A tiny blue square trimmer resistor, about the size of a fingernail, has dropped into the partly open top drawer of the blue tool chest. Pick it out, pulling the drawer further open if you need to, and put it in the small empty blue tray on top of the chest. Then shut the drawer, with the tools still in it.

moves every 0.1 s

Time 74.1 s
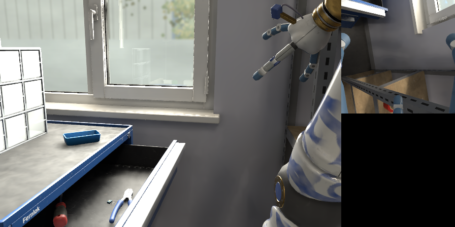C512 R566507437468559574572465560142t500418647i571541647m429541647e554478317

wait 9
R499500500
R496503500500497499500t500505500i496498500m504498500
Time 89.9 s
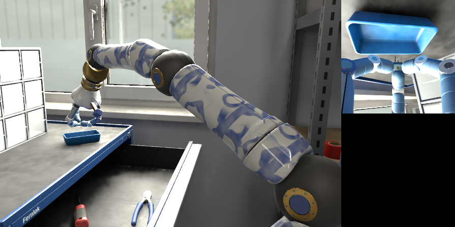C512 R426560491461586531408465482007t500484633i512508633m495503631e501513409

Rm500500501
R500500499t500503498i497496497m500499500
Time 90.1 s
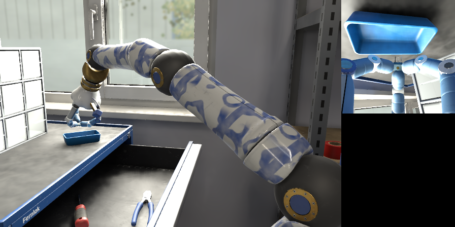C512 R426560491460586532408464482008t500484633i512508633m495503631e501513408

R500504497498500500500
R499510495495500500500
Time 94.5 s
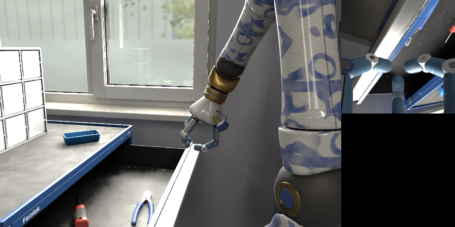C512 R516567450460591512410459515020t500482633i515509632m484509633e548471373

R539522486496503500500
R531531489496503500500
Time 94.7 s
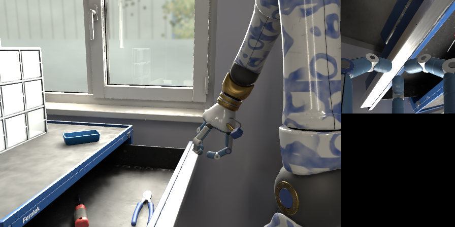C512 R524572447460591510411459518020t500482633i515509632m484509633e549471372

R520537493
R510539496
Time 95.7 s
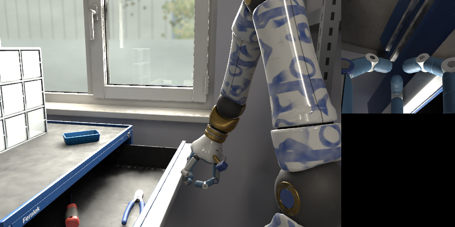C512 R513592449460591509411459520018t500482633i515507632m484507632e543476388

R459500508500500501500i501503502m500503501
R460500508501500501500m500504501
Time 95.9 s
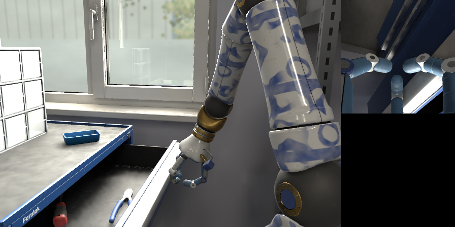C512 R505592451459591509411458520018t500482633i515507632m484507632e540477389

R460500508501500502500i501503502
R460500508i501503501
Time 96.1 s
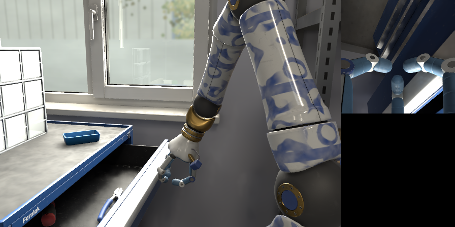C512 R497593453458590509412457520019t500482633i515508633m484508632e537478390

R459500508500500502500i501503501
R459500508m500503501
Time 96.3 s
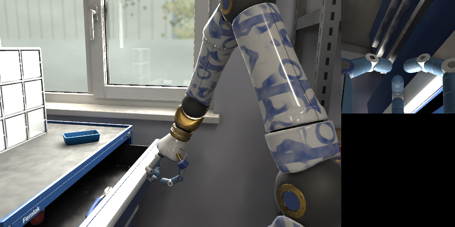C512 R489593455457590509412456520019t500482633i515508633m484509632e533480392

R460500508501500502500i501503501m500503501
R460500507m500503501
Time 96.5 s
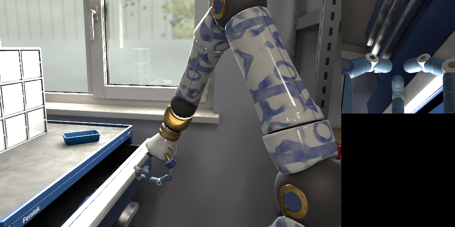C512 R481593456456589510413455520020t500482633i515509633m484509633e530482394

R463500507
R467499506
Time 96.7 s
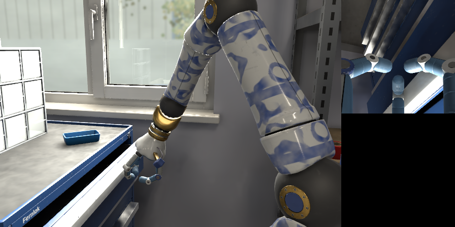C512 R473593458456589510413455520020t500482633i515510633m484510633e526484395

R473499505
R478500504i501502500
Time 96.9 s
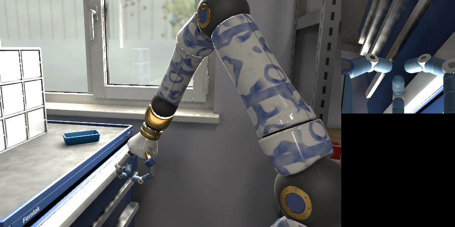C512 R468593459456589510413455520020t500482633i515510633m484510633e523485395

R483500503
R487500502m501502500
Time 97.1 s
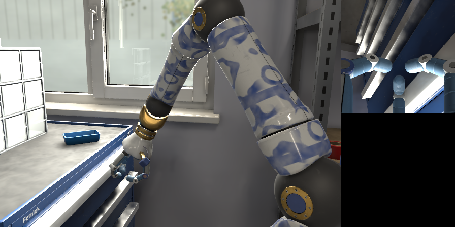C512 R465593460456589510413455520021t500482633i516511633m485511633e521487396

R490499502i500499500m500499500
R492499502
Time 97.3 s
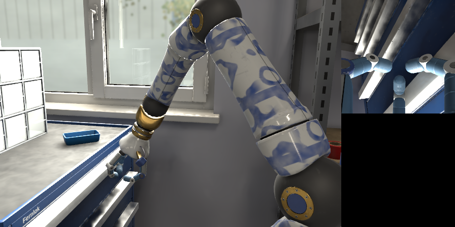C512 R463592460456589510413455520021t500482633i516510633m485510633e520487396

R495500502i499498500m500498500
Ri499500500
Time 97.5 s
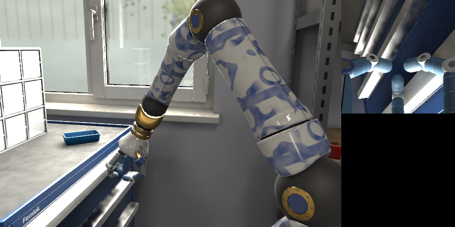C512 R463592460456589510413455520019t500482633i516507633m485507632e519488396

Ri499501500m499501500
hold
R500500500500500500500t500498500i501504500m496504501
R507497499t500492500i507507500m490508501
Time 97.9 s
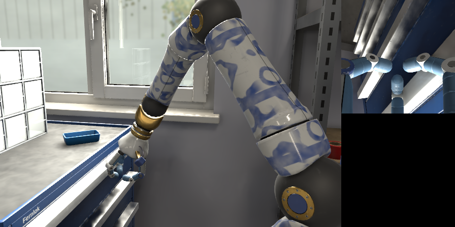C512 R463592460456589510413455520019t500481633i516508632m485507632e520488396

R517491497t500487500i514511500m484511500
R529481494t500485504i517511506m482511506
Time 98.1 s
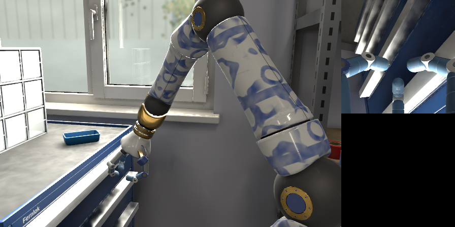C512 R466591460456589510413454520035t500474633i521513632m477514633e522486395

R534472493t500484511i516509513m485509513
R532461494t500489511i510505512m491505512
